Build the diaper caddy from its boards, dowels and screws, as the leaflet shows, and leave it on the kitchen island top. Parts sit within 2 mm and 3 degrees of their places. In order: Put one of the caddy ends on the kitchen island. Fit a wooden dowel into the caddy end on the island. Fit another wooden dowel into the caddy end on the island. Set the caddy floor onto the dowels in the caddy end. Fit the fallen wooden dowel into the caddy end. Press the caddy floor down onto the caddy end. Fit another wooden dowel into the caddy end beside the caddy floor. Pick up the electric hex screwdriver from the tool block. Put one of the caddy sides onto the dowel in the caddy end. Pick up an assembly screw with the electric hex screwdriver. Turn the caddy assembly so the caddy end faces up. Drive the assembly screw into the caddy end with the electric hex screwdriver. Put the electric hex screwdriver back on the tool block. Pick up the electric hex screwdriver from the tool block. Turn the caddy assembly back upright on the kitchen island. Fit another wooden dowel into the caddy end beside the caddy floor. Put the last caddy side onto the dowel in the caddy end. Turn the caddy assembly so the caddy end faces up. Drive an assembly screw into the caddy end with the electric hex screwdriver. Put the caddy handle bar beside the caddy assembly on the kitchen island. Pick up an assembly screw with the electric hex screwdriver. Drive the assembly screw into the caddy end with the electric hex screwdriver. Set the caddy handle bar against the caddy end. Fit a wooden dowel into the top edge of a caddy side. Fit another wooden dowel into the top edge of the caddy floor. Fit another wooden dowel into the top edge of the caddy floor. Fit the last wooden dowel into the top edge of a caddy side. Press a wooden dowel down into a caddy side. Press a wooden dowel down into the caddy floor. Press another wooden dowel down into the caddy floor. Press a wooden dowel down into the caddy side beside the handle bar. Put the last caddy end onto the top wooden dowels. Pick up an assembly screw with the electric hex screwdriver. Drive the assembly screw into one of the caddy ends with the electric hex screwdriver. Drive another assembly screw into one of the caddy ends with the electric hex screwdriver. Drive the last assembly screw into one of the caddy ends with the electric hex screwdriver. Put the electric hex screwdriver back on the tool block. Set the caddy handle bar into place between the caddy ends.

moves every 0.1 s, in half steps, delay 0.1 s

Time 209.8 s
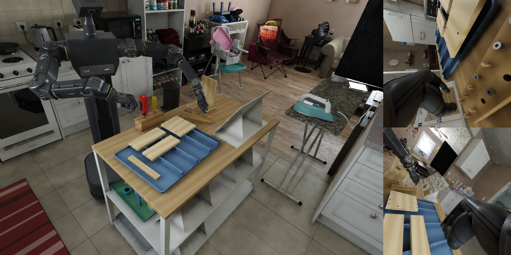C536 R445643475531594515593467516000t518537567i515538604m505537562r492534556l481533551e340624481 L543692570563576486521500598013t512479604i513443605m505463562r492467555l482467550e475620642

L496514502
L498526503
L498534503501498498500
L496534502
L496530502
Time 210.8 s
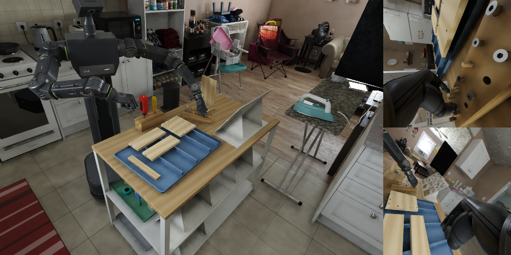C536 R445643475531594515593467516000t518537567i515538604m505537562r492534556l481533551e340624481 L543701570563576487520500598013t512479604i513443605m505463562r492467555l482467550e474628640

Lt501499500
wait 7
Lt501495500i500504500
L497498501
Li500505500
Lt500495500i500505500
Lt501495500i501505500
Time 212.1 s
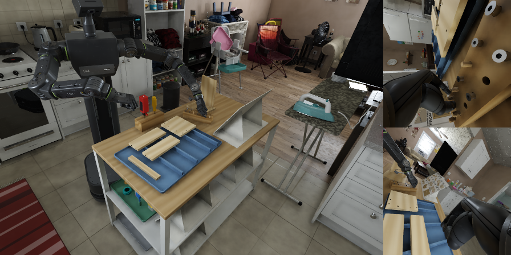C536 R445643475531594515593467516000t518537567i515538604m505537562r492534556l481533551e340624481 L543701570563576487520500598007t512474605i513447606m505463562r492467555l482467550e474628640

Lt501495500i500501500
Lt501495500
Lt501495500
Lt501494500
Lt501496498i501507498
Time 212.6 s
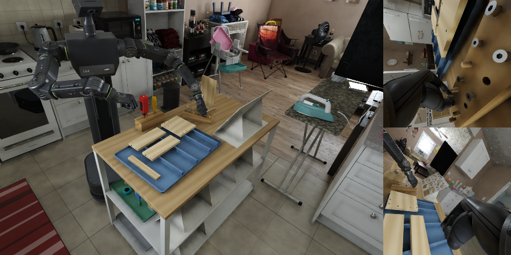C536 R445643475531594515593467516000t518537567i515538604m505537562r492534556l481533551e340624481 L543701570563576487520500598001t512469605i513447606m505463562r492467555l482467550e474628640

Lt501496498i501508498m500500498r500499498l500500498
Lt501495498i501510498m500500497r500500498
Lt501494498r500500497
L498494503m500500497r500500498l500499498
L498490503
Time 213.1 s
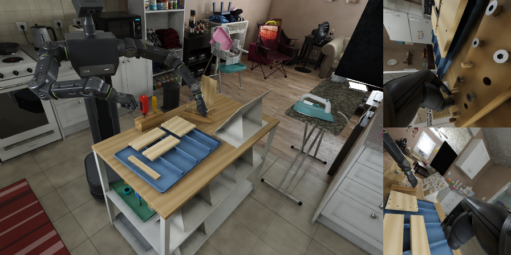C536 R445643475531594515593467516000t518537567i515538604m505537562r492534556l481533551e340624481 L543701570563576487520500598001t512469605i513449606m505463560r492466553l482467548e474628640

L499486502m500500498r499499499
hold
hold
Lr500500499
hold
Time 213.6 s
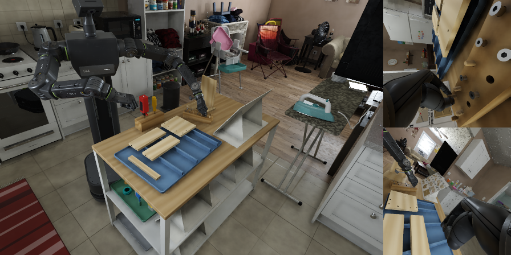C536 R445643475531594515593467516000t518537567i515538604m505537562r492534556l481533551e340624481 L544700570563576487520500598000t512468604i513452606m505463558r491466551l482466547e475626640

L498490503t500497499i500503499
L498472503t500499500i500501500r500500501
L497460501t500501500i500499500
L497460501t500502500i500498500
L496470499t500502500i500498500
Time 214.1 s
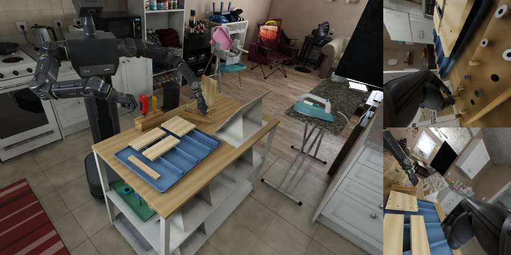C536 R445643475531594515593467516000t518537567i515538604m505537562r492534556l481533551e340624481 L544696570563576487520500598000t512469605i513451606m505463558r492466552l482466547e475622641

L497482501t500503500i499497500
Lt500507500i499493500m500500501r500500501l500500501
Lt500507500m500501503r500500502l500501502
hold
Lm500501503r500500502l501501502
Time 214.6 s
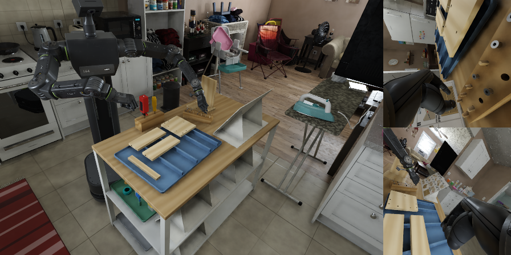C536 R445643475531594515593467516000t518537567i515538604m505537562r492534556l481533551e340624481 L544693570563576487520500598010t512476605i512444606m505464559r492466553l482467548e475620642

Lm500500502
Lr500500502
Lm500499501l500500501
hold
Li500501499
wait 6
L494504501
L494512501
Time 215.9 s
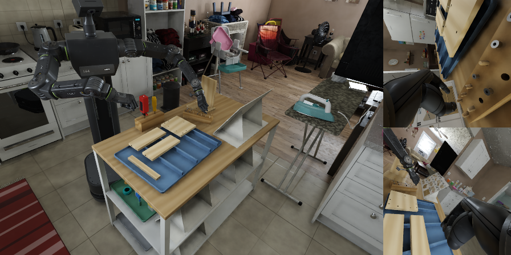C536 R445643475531594515593467516000t518537567i515538604m505537562r492534556l481533551e340624481 L544693570563576487520500598012t512478605i513444605m505463562r492466556l482467550e475621642

L494522501501500503500
L494528501
L494528501
L494526501
L494518501
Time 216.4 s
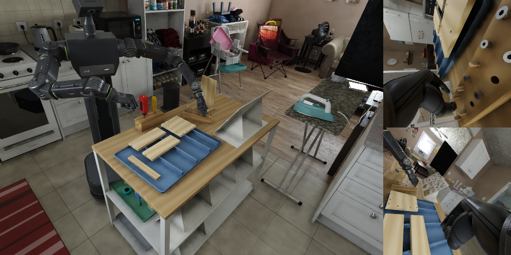C536 R445643475530594515593467516000t518537567i515538604m505537562r492534556l481533551e340624481 L543699570562577487520500598012t512478604i513444605m505463562r492466556l482467550e475626640

L496512502
hold
hold
L497498501
Lt501501500
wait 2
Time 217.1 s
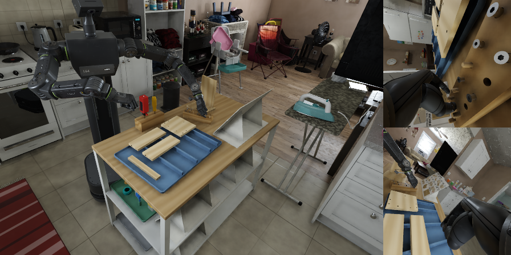C536 R445643475531594515593467516000t518537567i515538604m505537562r492534556l481533551e340624481 L543701570562577487520500598012t512478604i513444605m505463562r492466556l482467550e474628640

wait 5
Lt501495500i500504500
hold
L499498502
Lt501495500i501504500
Lt500495500i500504500
Li500500501
